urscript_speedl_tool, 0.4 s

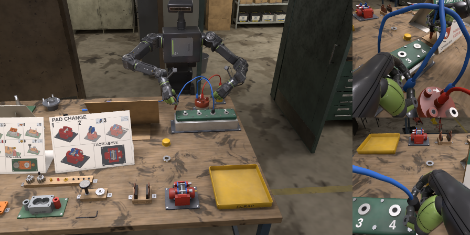R 8 931 1564, 60 79 -10, -18 1 -98, 6, tips 16 31 107, 19 59 109, 7 45 63, -10 43 56, -22 42 51. L 227 948 1691, -65 69 31, 44 1 90, 4, tips 14 -33 107, 18 -59 108, 6 -45 63, -10 -43 56, -22 -42 51. Base. Camera 1106, 0 55 83, 100 0 0

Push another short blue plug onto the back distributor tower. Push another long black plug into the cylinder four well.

speedl(in_tool([-0.003, 0.001, 0.013, -0.01, 0.00, 0.01]), a=5) # right
rq_move(255) # right
set_thumb([-0.001, -0.017, 0.007]) # right
set_index([-0.003, 0.015, 0.013]) # right
set_middle([0.000, 0.000, 0.000]) # right
set_ring([0.000, 0.000, 0.000]) # right
set_little([0.000, 0.000, 0.000]) # right
speedl(in_tool([-0.004, 0.002, 0.012, 0.00, 0.00, 0.00]), a=5) # left
rq_move(255) # left
set_thumb([0.000, 0.016, 0.007]) # left
set_index([-0.004, -0.014, 0.011]) # left
set_middle([0.000, 0.000, 0.000]) # left
set_ring([0.000, 0.000, 0.000]) # left
set_little([0.000, 0.000, 0.000]) # left
set_base([0.000, 0.000, 0.000])
